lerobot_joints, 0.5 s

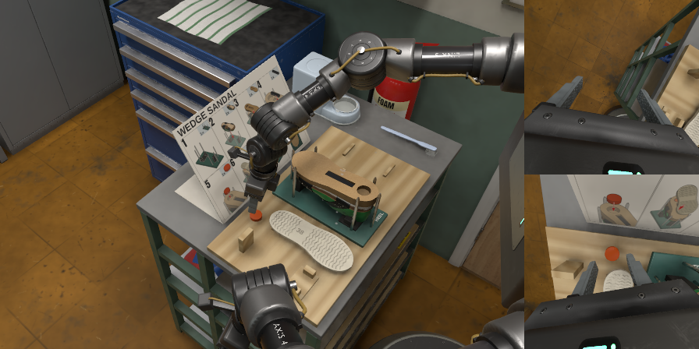R joints 84 3 -123 54 -54 7 -31, 649 -128 92, 14 0 -99, -2 -100 0, 52. L joints 87 41 -109 103 -56 -26 -39, 579 271 167, 39 -4 -92, -11 -99 0, 98. Torso joints 878. Base. Camera 390 642 1096, 20 -64 -74, -96 -30 0
{"right_j1.pos": 83.6, "right_j2.pos": 3.3, "right_j3.pos": -123.2, "right_j4.pos": 54.3, "right_j5.pos": -54.1, "right_j6.pos": 6.7, "right_j7.pos": -31.3, "right_grip.pos": 47, "left_j1.pos": 86.8, "left_j2.pos": 40.5, "left_j3.pos": -109.1, "left_j4.pos": 103.1, "left_j5.pos": -55.5, "left_j6.pos": -25.6, "left_j7.pos": -38.7, "left_grip.pos": 89, "t1.pos": 878.3, "forward.pos": 0.0, "left.pos": 0.0, "turn_left.pos": 0.0}

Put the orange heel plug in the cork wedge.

{"right_j1.pos": 77.4, "right_j2.pos": -0.1, "right_j3.pos": -125.7, "right_j4.pos": 44.2, "right_j5.pos": -50.3, "right_j6.pos": 8.4, "right_j7.pos": -34.7, "right_grip.pos": 47, "left_j1.pos": 86.8, "left_j2.pos": 40.5, "left_j3.pos": -109.1, "left_j4.pos": 103.1, "left_j5.pos": -55.5, "left_j6.pos": -25.6, "left_j7.pos": -38.7, "left_grip.pos": 89, "t1.pos": 878.3, "forward.pos": 0.1, "left.pos": 0.0, "turn_left.pos": 0.0}
